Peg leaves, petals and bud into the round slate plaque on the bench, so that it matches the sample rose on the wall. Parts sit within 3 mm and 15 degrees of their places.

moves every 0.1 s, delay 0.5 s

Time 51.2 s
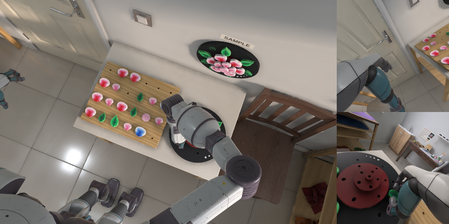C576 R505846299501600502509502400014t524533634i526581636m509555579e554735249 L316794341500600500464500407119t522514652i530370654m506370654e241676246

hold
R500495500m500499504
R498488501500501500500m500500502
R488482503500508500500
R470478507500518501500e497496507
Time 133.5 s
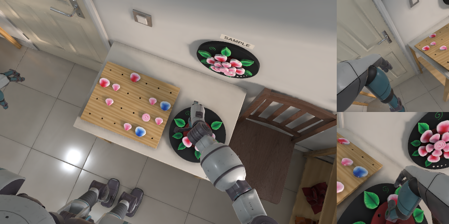C576 R520838323494600500524501597029t524524633i525592636m509555592e568740203 L316794341500600500464500407119t522514652i530370654m506370654e241676246

R442500543500514498500e452524566
R441500543500514498500e446521563
R442500543499514498500e441518560
R443500543499514498500e437514556
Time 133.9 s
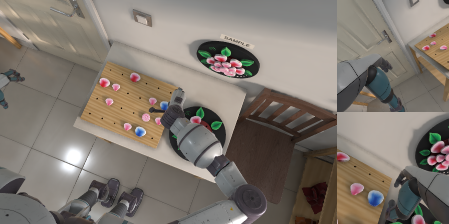C576 R500836339495600501540501592029t524524633i525592636m509555593e559752229 L315794342500600500464500407119t522514652i530370654m506370654e241676246

R447505538500512499500e438513549
R455507532500510499500e444510538
R468510524500508498500e456508526
R482511514e472506514
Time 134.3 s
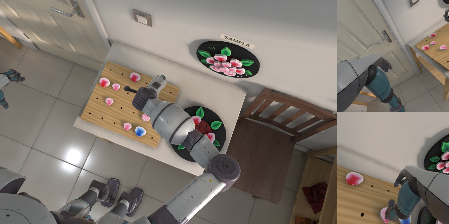C576 R473837359498600501560501580029t524524633i525592636m509555593e539763256 L316794341500600500464500407119t522514652i530370654m506370654e241676246

R492511505501502499500e487505505
R498505501
R500502500
hold
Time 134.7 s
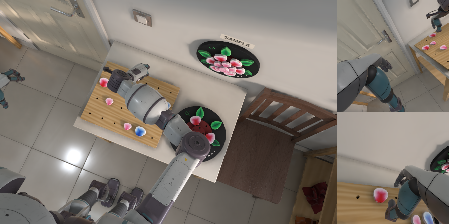C576 R451838375499600499574501568029t524524633i525592636m509555593e513768276 L315794342500600500464500407119t522514652i530370654m506370654e241676246

hold
R499505500
R500509500
R500511500500500501500
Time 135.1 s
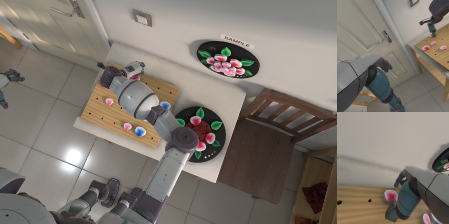C576 R446842379500600500577500564029t524524633i525592636m509555593e505770280 L316794341500600500464500407119t522514652i530370654m506370654e241676246

R500509500
R500507500
R500504500
hold
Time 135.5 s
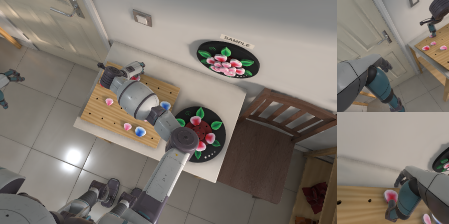C576 R446843379501600500577500564029t524524633i525592636m509555593e505770280 L315794341500600500464500407119t522514652i530370654m506370654e241676246

hold
Rt500501500i500499499
Rt500504500i500495499
Rt500504500
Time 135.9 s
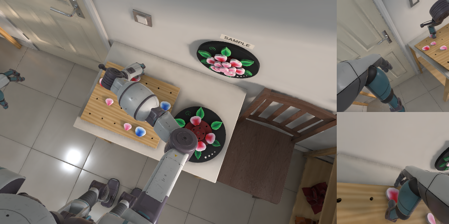C576 R446847379500600500577500564029t524524633i525592636m509555593e504772279 L316794341500600500464500407119t522514652i530370654m506370654e241676246

Ri501495500
Rt500501500i500499500
Rt500504499i500496499m500500498
Rt501507498i501494498m500499496
Ri501493498
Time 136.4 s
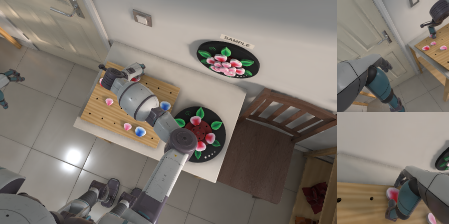C576 R446847379500600500577500564026t524526633i525590635m509555593e504772279 L316794341500600500464500407119t522514652i530370654m506370654e241676246

R500500500t500508498i501492498m500500496
R500497500m500500496
R500493500m500500496
R500487500m500500496
R501482499e505491503
R507477495499501500500i501492497m500500496e512489500
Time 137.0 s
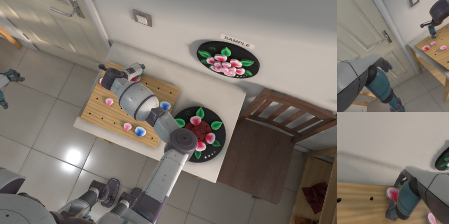C576 R446847379500600500577500564025t525526634i525590635m509554589e504772279 L316794341500600500464500407119t522514652i530370654m506370654e241676246

R516475489499502500500e520489494
R532479477500504500500m500500497e533492483
R547484468500505500500m500501498e543494472
R556492462499506500500e547497464
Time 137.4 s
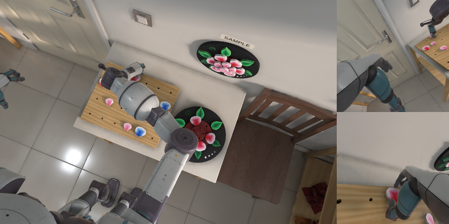C576 R446845379500600500577500564025t524526634i525590636m509554585e505771279 L316794342500600500464500407119t522514652i530370654m506370654e241676246

R558497460499507500500e545497460
R557501460499507500500e543495458
R557500460499506500500e541493456
R557500460499506500500e539492454
